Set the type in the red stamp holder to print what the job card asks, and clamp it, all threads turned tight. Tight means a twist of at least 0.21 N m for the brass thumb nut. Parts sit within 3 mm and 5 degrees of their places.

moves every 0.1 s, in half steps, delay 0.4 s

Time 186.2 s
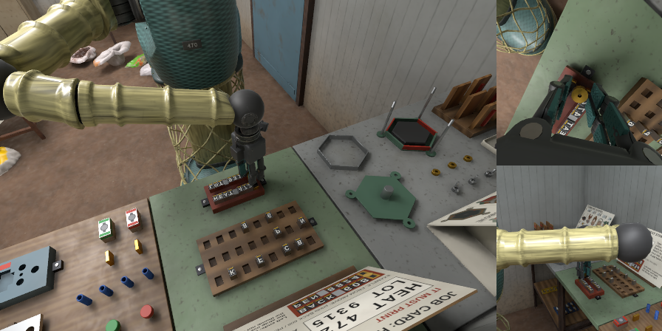C549 R491649374500600500566500425036e377560355

R500500500500414500500
R500500500500414500500e500500500
R500500502500416500500
R500500500500418500500
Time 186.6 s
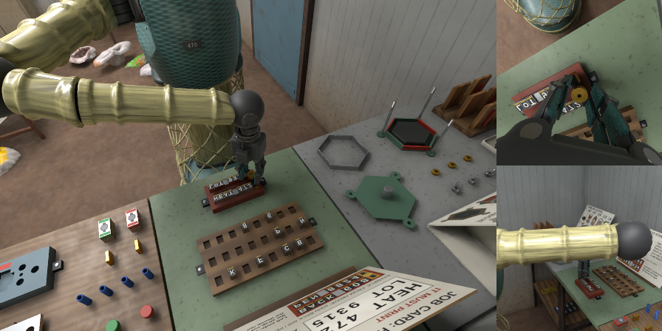C549 R492650374500600500596500472036e377559355

R500500500500428500500e500500500
R500500500500444500475
R500500500500468500500
hold
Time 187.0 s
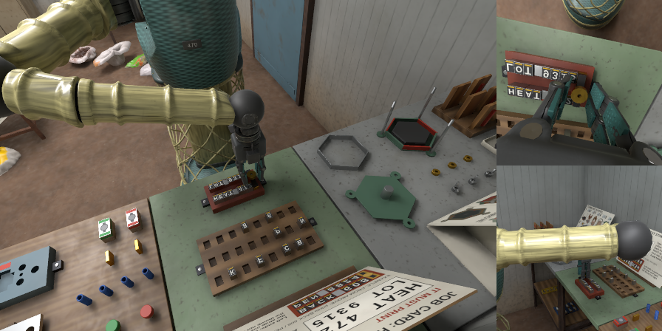C549 R491650374500600500593500537036e377558355

hold
R500500500500504500500
R500500500500522500500
R500500500500542500500
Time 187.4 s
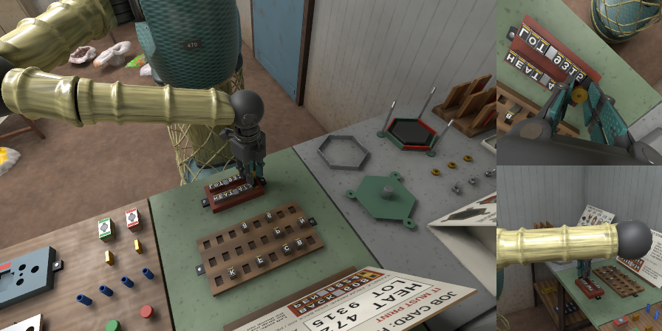C549 R492650373501600500570500572024e377558355

R500500500500552500500e500506500
R500500500500554500500
R500500500500554500500
R500500500500550500500
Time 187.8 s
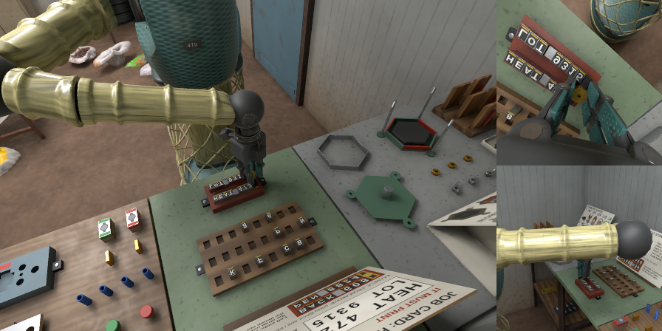C549 R492650373501600500574500567023e377558355

R500500500500532500500
hold
hold
R500500500500524500500
